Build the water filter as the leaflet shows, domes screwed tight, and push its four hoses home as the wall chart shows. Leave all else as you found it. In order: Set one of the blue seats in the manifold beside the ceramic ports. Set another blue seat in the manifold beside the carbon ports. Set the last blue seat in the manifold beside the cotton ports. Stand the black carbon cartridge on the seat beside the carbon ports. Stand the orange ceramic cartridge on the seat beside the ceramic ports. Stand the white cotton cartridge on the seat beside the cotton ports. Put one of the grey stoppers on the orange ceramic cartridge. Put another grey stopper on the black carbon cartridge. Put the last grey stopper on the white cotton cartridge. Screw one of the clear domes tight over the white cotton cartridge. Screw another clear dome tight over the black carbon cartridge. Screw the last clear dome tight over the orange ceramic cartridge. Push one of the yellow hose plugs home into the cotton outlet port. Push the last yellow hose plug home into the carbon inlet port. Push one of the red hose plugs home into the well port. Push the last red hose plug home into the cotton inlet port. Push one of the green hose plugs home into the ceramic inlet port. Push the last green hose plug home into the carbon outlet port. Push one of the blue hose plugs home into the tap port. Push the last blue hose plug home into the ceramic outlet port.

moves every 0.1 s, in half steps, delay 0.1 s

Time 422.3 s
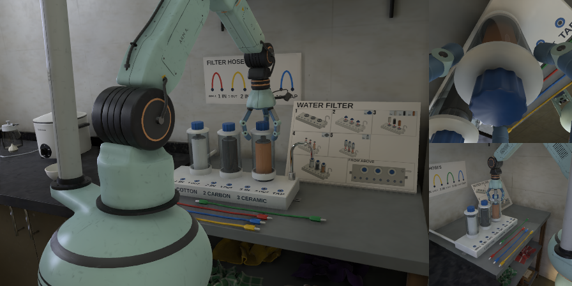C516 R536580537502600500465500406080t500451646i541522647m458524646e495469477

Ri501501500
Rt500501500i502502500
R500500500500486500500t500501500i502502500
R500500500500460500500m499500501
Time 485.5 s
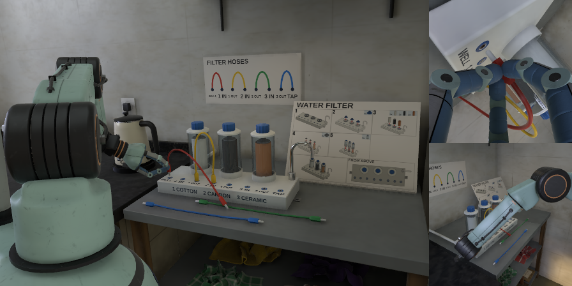C516 R452609552583551520543417536003t500494643i510504645m489502645e418522474

R500506500t500505497
R500506500m515496491
R500506500
R500508500
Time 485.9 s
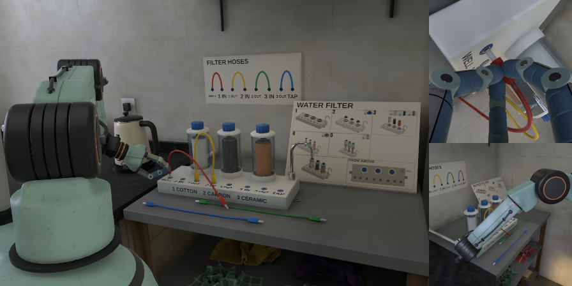C516 R452610552583551520543417536002t500495643i510504645m489502645e418523474

R500508500i486494492
R500506500
hold
hold
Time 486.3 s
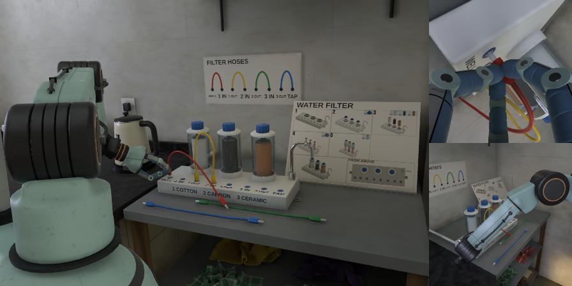C516 R452611552583551520543417536002t500495643i510504645m489502645e418524474

hold
R500502500500500502500
R500504500
R500506502498500502500
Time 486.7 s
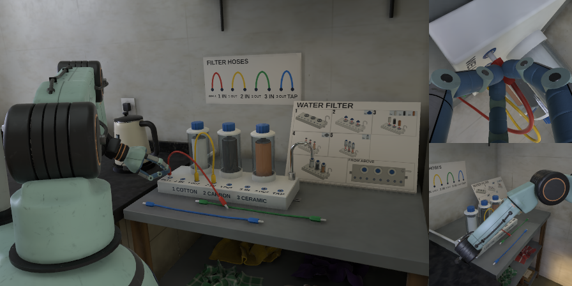C516 R452611552583552520543417536002t500495643i510504645m489502645e418524474

R502506502
R504506501
hold
R502506498
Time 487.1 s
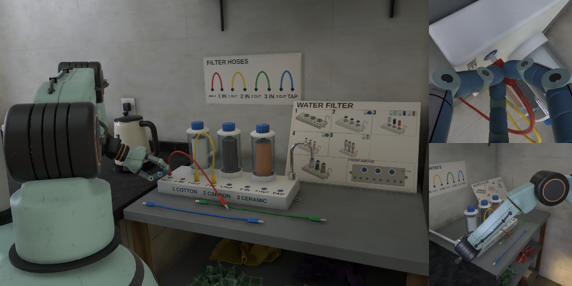C516 R452612552583552520543418537002t500496642i510505645m489503645e419524475

hold
hold
R500506500
hold
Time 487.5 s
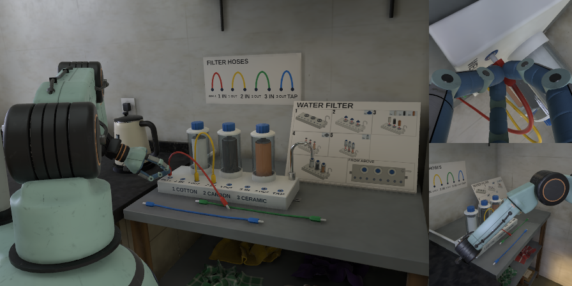C516 R452612552583552520543418536002t500496642i509506645m489503645e418524475

hold
hold
hold
R500504502496500499500
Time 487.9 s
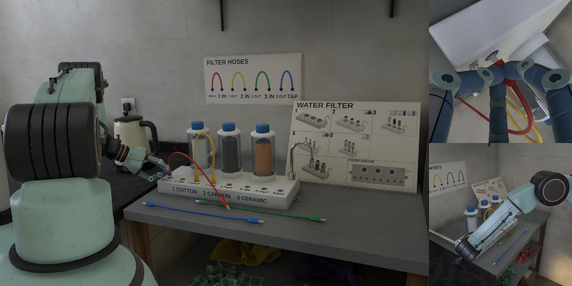C516 R452612552583552520543418536002t500496642i509506645m489503645e418525475

R498504502494500497500
R499506504
R501504504498500500500
R504504503
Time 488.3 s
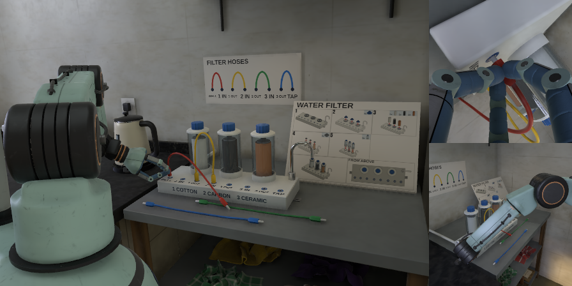C516 R452613552584552518542418539002t500496642i510505645m489503645e418527475

R504502501
R503504496
hold
hold
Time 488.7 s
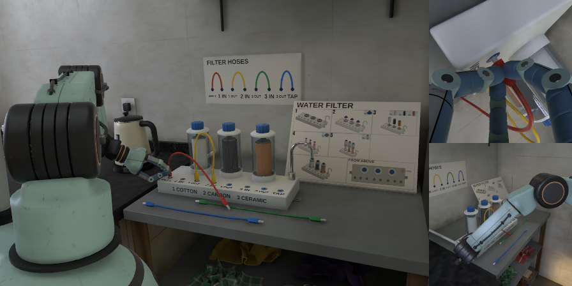C516 R452613552584552518542418539002t500496642i509505645m489503645e418526475

R500504502
hold
hold
hold
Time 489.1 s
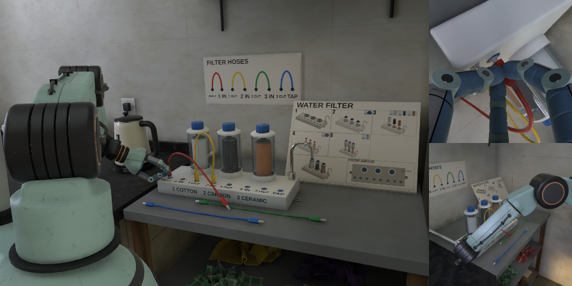C516 R452613552584552518542418539002t500496642i509505645m489503645e418527475

hold
hold
R502502500t500501499i489494493m513496493
R500500500t500494502i496498497m506500497
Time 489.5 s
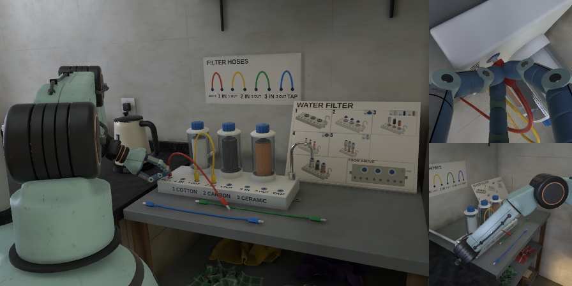C516 R452613552584552518542418539002t500496642i509505645m489503645e418527475

Rt500487504i505503500m497506500
Rt500485504i508505501m494508501
Ri509506502m493508502
R502500500499500504500t500491502i506503502m493506502
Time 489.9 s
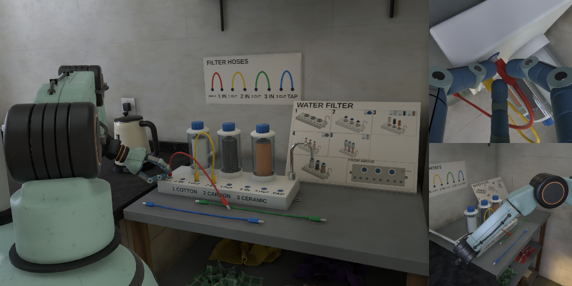C516 R452612552583552518543418539018t500485645i516509646m484509646e418526475

R506498501500502526500t500492502i502501501m497503501
R510494501499506548500t500492502m499500500
R514490502499508561500t500492503m501499500
R514490502499508564500
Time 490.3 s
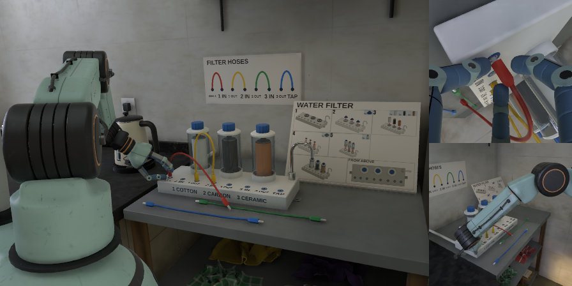C516 R453612552569570516562431538026t500479646i518510647m481511647e423518474

R514488502499506563500
R514488504500506559500
R508492503499504536500t500503499
R504496503500502514500t500504499
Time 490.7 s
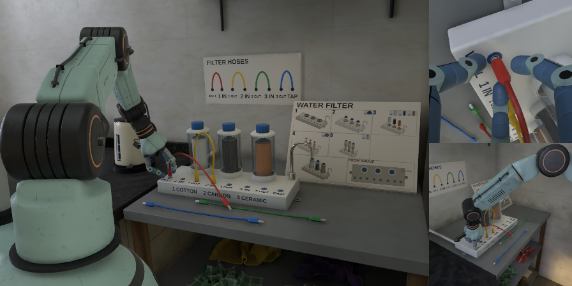C516 R455611553533593512587464534028t500475648i518510647m482511647e438505472

Rt500504499
hold
Rt500506500i495498500m504497500
R502502500
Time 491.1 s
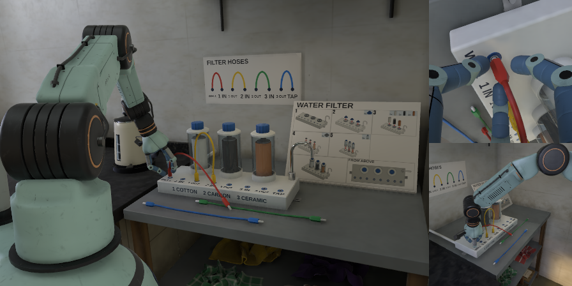C516 R455611553532594512588466534024t500480647i517510647m482510647e438505472

R502504500t500506500i495497500m505497500
Rt500506500i495497500m505497500
Rt500506500i495497500m505497500
Rt500502500i495497500m503499500
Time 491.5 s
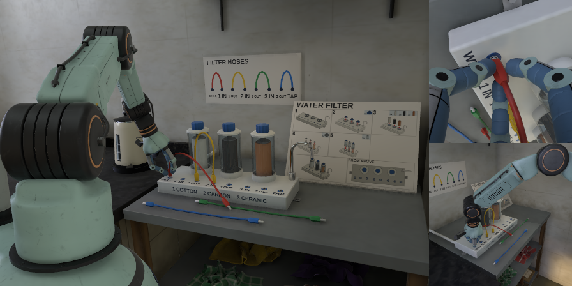C516 R455611553532594512588466534012t500487648i512507647m487507647e439505472

Rt500506497i495497497m506497497
Rt500514492i484490489m517490489
Rt500522487i475486481m526485481
Rt500518490i480488485m522487485
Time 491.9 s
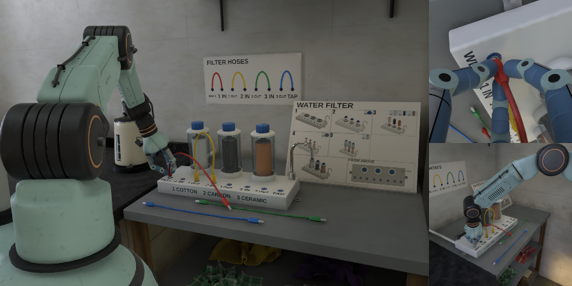C516 R455611553532594512588466534008t500489647i510506646m489507647e439505472

Rt500517491i480488486m521488486
R502498500
hold
R500504500t500518490i479488485m522487484
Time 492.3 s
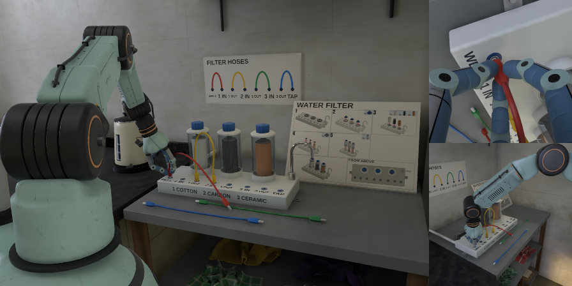C516 R455611553532594512588466534008t500489647i510506646m489506647e439505472

R500512500t500520488i477486482m525486481
R502520500t500522487i474485480m527484479
R502526500t500522486i473484478m528483478
R504530501
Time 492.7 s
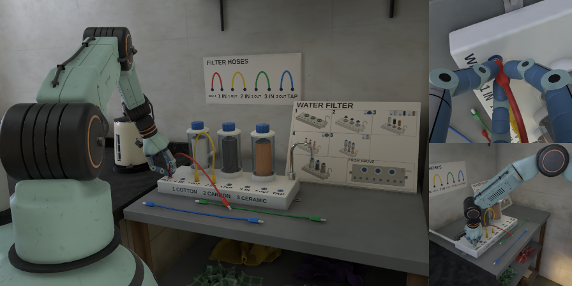C516 R455612553532594513588465534007t500490646i509507646m489507646e438506472

R504534499
R504528501
hold
R504520499
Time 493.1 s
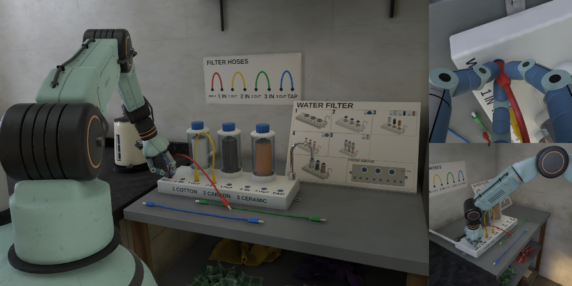C516 R455614553532594513587465534007t500491645i509507646m489508646e438507473

R504514499
R504508499
R504504499
hold
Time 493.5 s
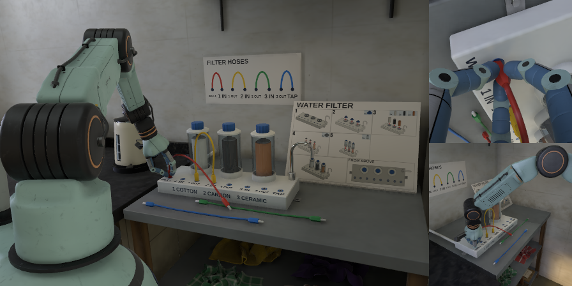C516 R455613553532594513588466534007t500490645i510506646m489507646e438507472

hold
R504500499
R504496499
Ri473484479m527484479
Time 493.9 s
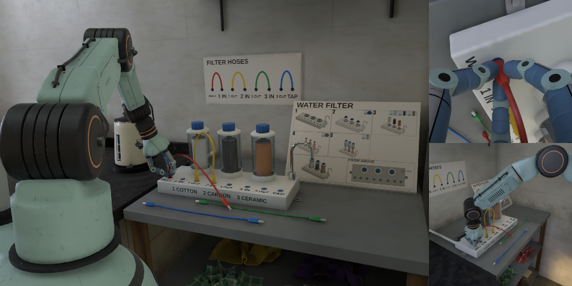C516 R455613553532594512588466534007t500489646i510506646m489506646e439506472

hold
hold
Rt500512494i485492491m515492491
R502496500t500499500i499500500m501500500
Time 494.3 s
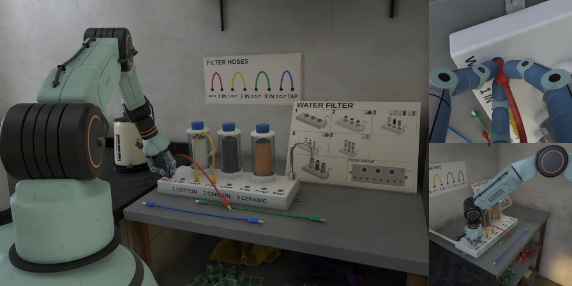C516 R455613553532594512588466534007t500489646i510506646m489506646e439506472

Rt500498500i502501500m498501500
Rt500497500i503502500m497502500
R500500498t500491499i509506499m492505499
Rt500489499i509506500m491505500
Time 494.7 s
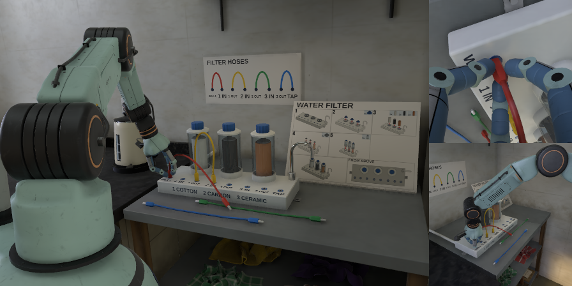C516 R455613553532594512588466534017t500483646i514508646m485508646e439506472

Rt500491500i507504500m494504500
Rt500497501
hold
Rt500501500
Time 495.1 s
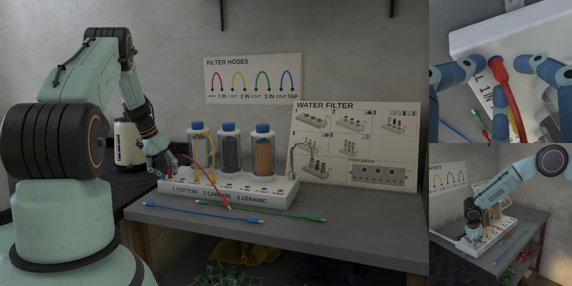C516 R455613552532594512588466534032t500475647i520512646m479512646e439506472

hold
R500498500
R490488497
R477470491
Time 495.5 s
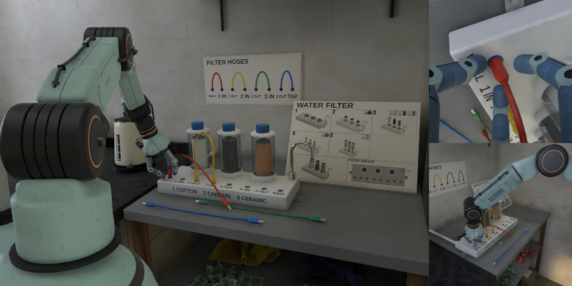C516 R454612552532594512588466534032t500476646i521512646m479512646e438505472

R466460485498496500500
R461462476496492499500
R469468461492484497500
R486472443489474492500
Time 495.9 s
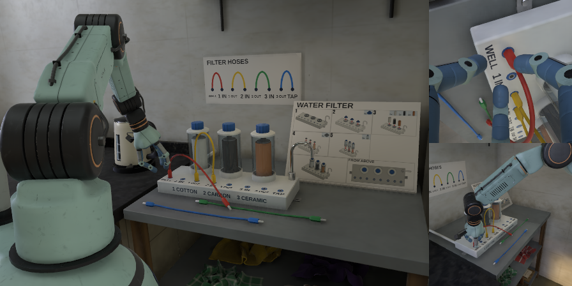C516 R448604548532594512586466539032t500476646i521512646m479512646e435499469

R512478429483462490500
R542484417477450489500
R565490416472442486500
R576496420468436485500
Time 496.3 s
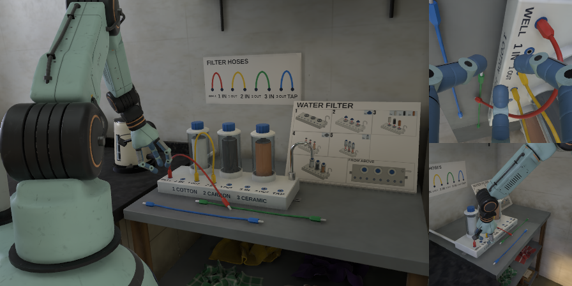C516 R455600530537592511561467572032t500476646i521512646m479512646e438483460

R583504429464432485500
R588510434462430484500
R591516440464432485500
R594522447464436485500
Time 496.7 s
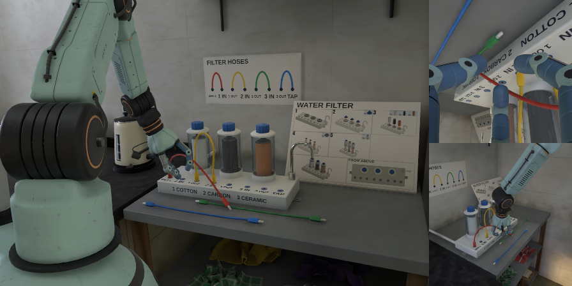C516 R474602515542590507513487598032t500476646i521512646m479512646e447478456

R593530455466442487500
R592542465469448490500
R580544475475458492500
R560540488483472493500
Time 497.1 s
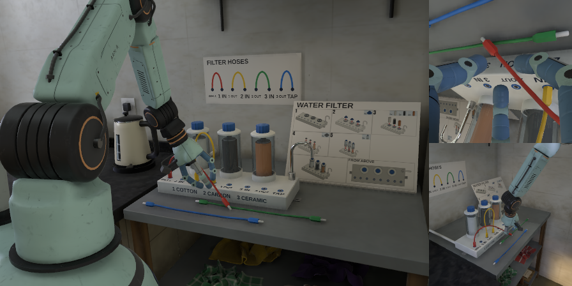C516 R493610507547588504474510596032t500476646i521512646m479512646e457482457

R537526497491484495500
R514512500496494497500
hold
R498500500500500500500
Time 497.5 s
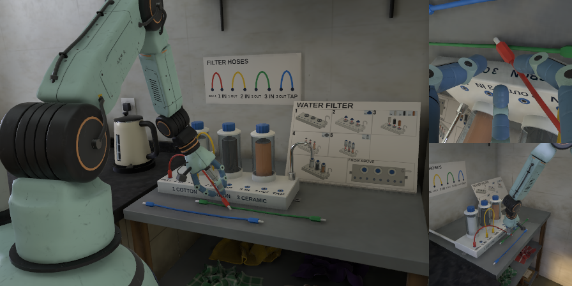C516 R498613507548588503467514593032t500476646i521512646m479512646e459485459

hold
hold
R496512501506528487500t500502499i498499499m502498499
R494524501512556473500t500507497i491495496m509495496
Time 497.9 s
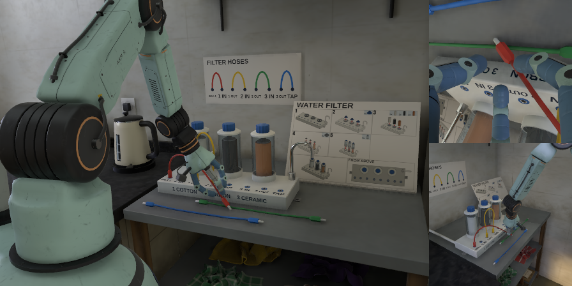C516 R498614507551586501475514596031t500476646i520512646m480512646e458487460

R499534506512556471500t500502499i497498499m503498499
R509536509509542477500t500507497i491495496m509495496
R517534508506524487500t500496502i504502502m496502502
R519528509t500502500i497498499m503498499
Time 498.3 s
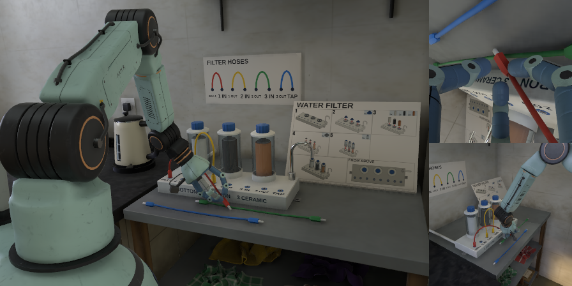C516 R500621508563577488509508599017t500482644i513508643m487508643e455500468

R513516506t500495502i505503503m495503503
Rt500502500i498499500m502499500
Rt500498502i505503503m496502503
Rt500499501i505503502m497502501
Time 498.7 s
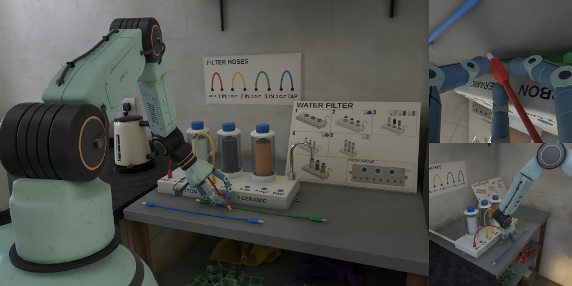C516 R501623509563577488509508599021t500480646i515509645m484509645e456502469

Ri506504503
Ri506504502m498501500
Rt500505500i499499501m504498500
Ri497498501m504498500
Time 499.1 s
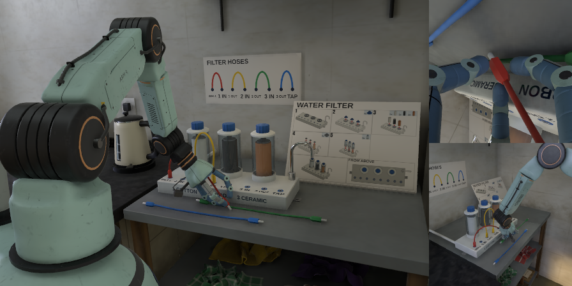C516 R502623509563577488509508599026t500478646i517510646m481511646e456502469

Rt500505500m504498500
Rt500505500i496497500m504498500
Rt500505500i495497500m504498500
Rt500505500i495497500m504497500
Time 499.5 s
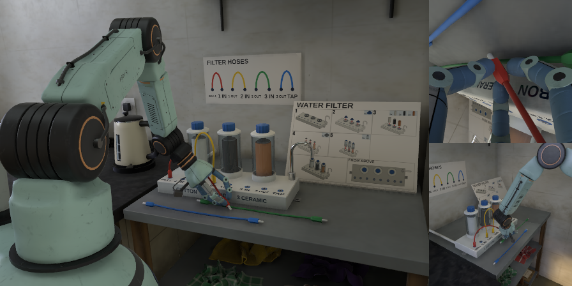C516 R501623509563577488509508599013t500486647i513507647m487508647e456502469

Rt500501500i499499500m502499500
Rt500510496i488493493m511493494
Rt500519490i477487484m522487485
Rt500525485i470483476m529483478
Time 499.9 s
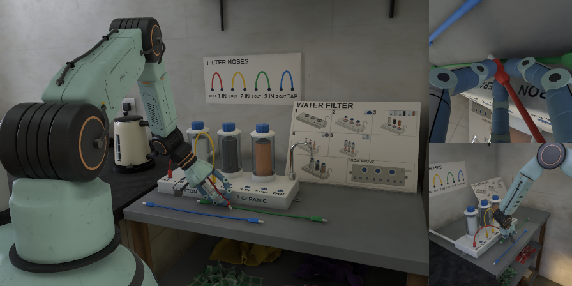C516 R501623509563577488509508599008t500489647i511506647m489507646e456502469

R500498500
R498482500
R493464503502498502500t500522486
R470458510505496511500
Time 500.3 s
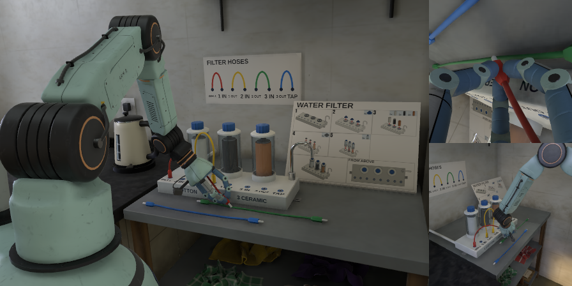C516 R501619509563577489508507599007t500489646i510506646m489506646e455499468

R445460516510496518500
R430462526513492524500
R424464536516490531500
R423466544519488535500
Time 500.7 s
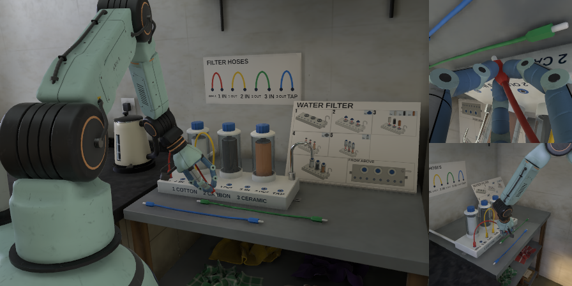C516 R486611515549587500502499600007t500489646i510506646m489506646e451487462

R426468548521488537500
R430472555523488538500
R433478561525488538500
R440484568523486536500
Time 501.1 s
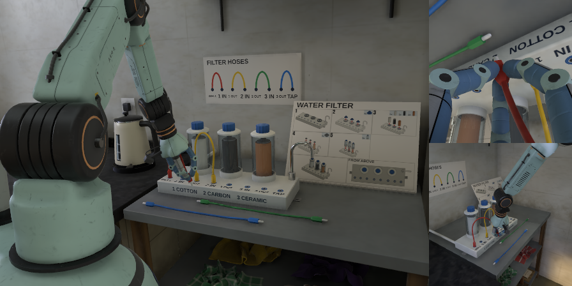C516 R470606526524596518496483598007t500490646i510506646m489506646e451481458

R451486574523488534500
R476494571520490527500
R501502565515492520500
R521510548512494514500
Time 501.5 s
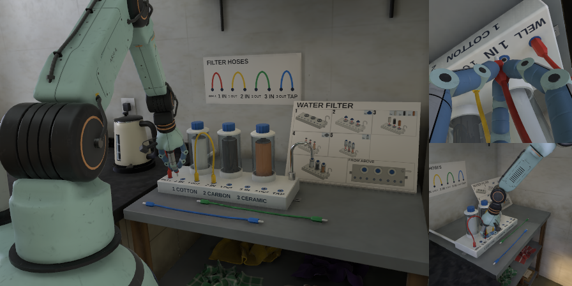C516 R463604542503595532493468595007t500490646i510506646m489506646e453484460

R532512531509496509500
R524510516505498507500
hold
R500500500502500500500
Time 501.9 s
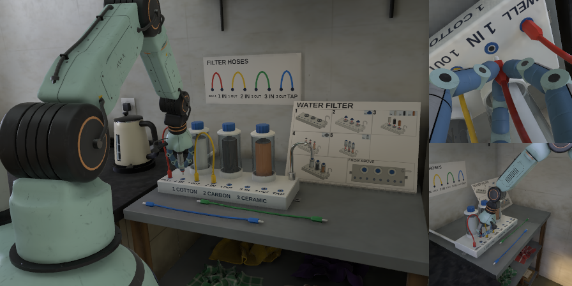C516 R467606546497593536493464593007t500490646i510506646m489506646e458488461

hold
hold
R498506502492500501500
R497510504484500500500
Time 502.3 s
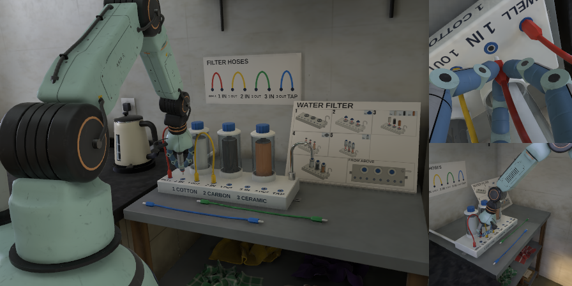C516 R467606546497594534493466594007t500490646i510506646m489506646e457489462

R497512506480500499500
R497512504482500499500
R500508502488500500500
R500506500
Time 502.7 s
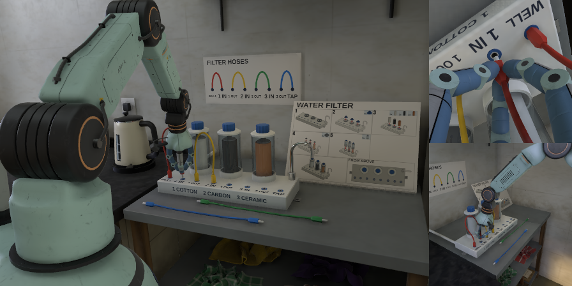C516 R467609546497597522493478597007t500490646i510506646m489506646e457494465

R500506502
R500508500
R500510500
R500510500
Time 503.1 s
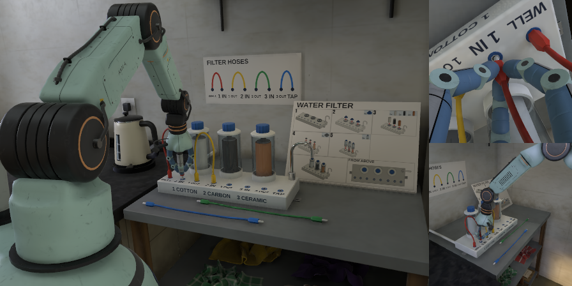C516 R467610546497598522493478597007t500490646i510506646m489506646e457495466

R500506500
hold
hold
R500512500
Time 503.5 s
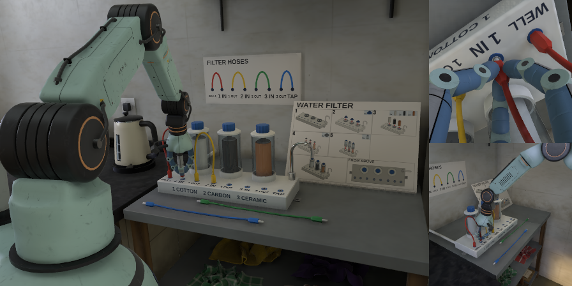C516 R467610546497598522493478597007t500490646i510506646m489506646e457495466

R500520500
R500526500
R500526502t500520488m528485479
R500532502
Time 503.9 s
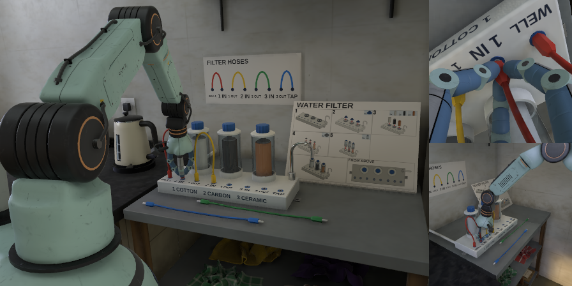C516 R467612547497597523493477597006t500491645i510506646m489507646e457497466

R500536502t500521487i472483478m527484479
R500530502
hold
R500524502
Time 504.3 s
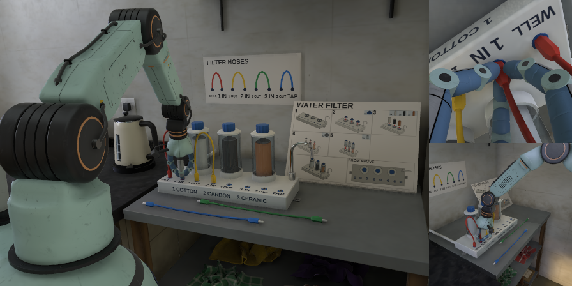C516 R467614546497597523493477597006t500491645i510506646m489507645e457498467

R500516502
R500512502
R500508502
hold
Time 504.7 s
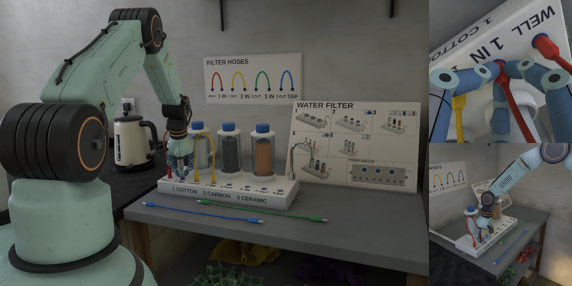C516 R467613546497597522493478597006t500491645i510506646m489507645e457497467

R500508502
hold
hold
R500502500
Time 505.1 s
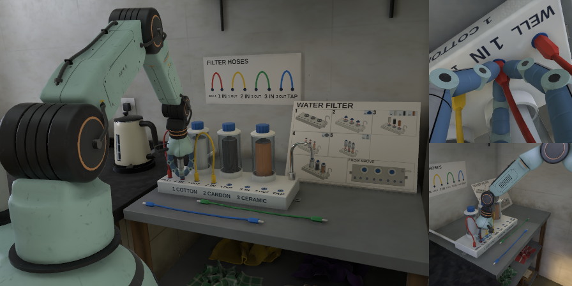C516 R467613546497597522493478597006t500490645i510506646m489507645e457497467

R500498500
R500498502
hold
R500498500
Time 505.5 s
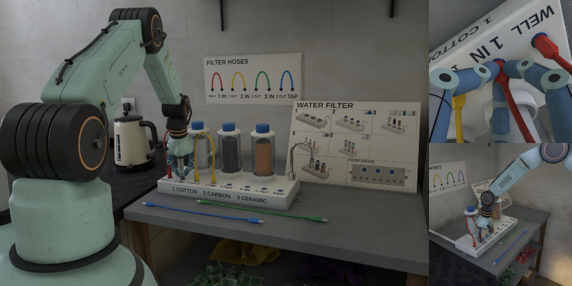C516 R467613547497598522493478597007t500490646i510506646m489506646e457497466

hold
Rt500516491i478488485m521488486
Rt500506497i492495496m508496496
Rt500499500i501500500m499500500
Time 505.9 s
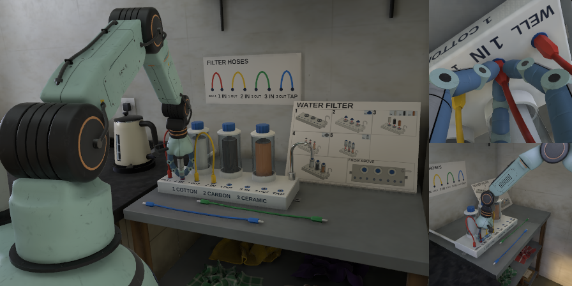C516 R467613546497598522493478597008t500490646i510506647m489507646e457497466

R500498500t500497500i502501500m497501500
Rt500496499i504502499m496502499
Rt500491500i507505500m493505500
Rm494504500
